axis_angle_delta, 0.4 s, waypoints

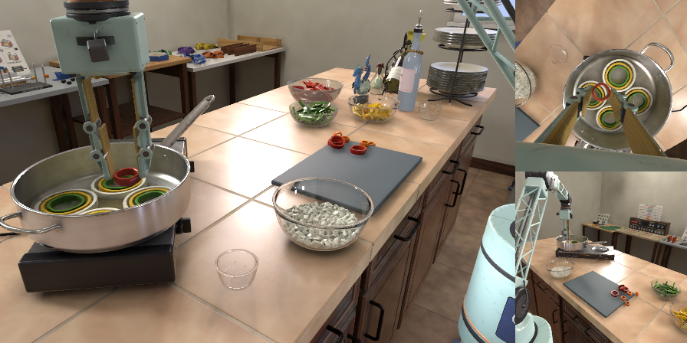R 620 -670 204, -2 1 -100, 66 -75 -2, 46. Base. Camera 1004 -106 493, -73 -53 -43, -59 81 0

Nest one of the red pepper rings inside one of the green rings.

position: 6.0 -1.2 -4.8; rotation: -0.45 -0.89 0.06 1.2; gripper: 4.1
base: 0.0 0.0 0.0
